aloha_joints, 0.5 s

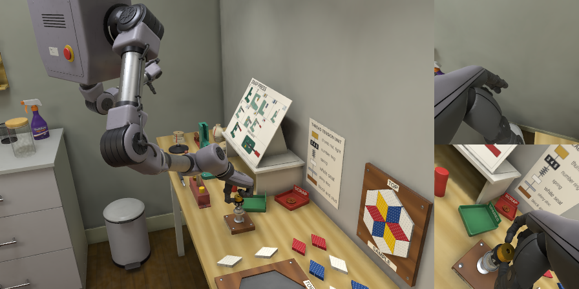R joints -44 23 109 -14 -35 53, 224 -408 102, -1 -1 -100, 92 -38 -1, 20, tips 15 22 108, 23 70 109, 5 44 74, -11 40 66, -27 38 59. L joints 17 5 91 -35 -87 92, 545 418 300, 38 5 -92, 2 -100 -5, 96, tips 15 12 123, 26 -105 124, 5 -106 125, -16 -106 122, -40 -102 103. Torso joints 678. Camera -637 -1060 779, 70 60 -40, 64 -77 -4
[0.299, 0.088, 1.595, -0.614, -1.519, 1.612, 1.00, 0.015, 0.012, 0.123, 0.026, -0.105, 0.124, 0.005, -0.106, 0.125, -0.016, -0.106, 0.122, -0.040, -0.102, 0.103, -0.775, 0.403, 1.896, -0.249, -0.610, 0.919, 0.21, 0.015, 0.022, 0.108, 0.023, 0.070, 0.109, 0.005, 0.044, 0.074, -0.011, 0.040, 0.066, -0.027, 0.038, 0.059, 0.678]

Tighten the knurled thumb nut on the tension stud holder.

[0.300, 0.087, 1.594, -0.615, -1.518, 1.612, 1.00, 0.015, 0.012, 0.123, 0.026, -0.105, 0.124, 0.005, -0.106, 0.125, -0.016, -0.106, 0.122, -0.040, -0.102, 0.103, -0.797, 0.785, 1.931, 0.905, -0.441, -0.440, 0.21, 0.015, 0.022, 0.108, 0.023, 0.071, 0.109, 0.005, 0.044, 0.074, -0.011, 0.041, 0.066, -0.027, 0.038, 0.060, 0.678]
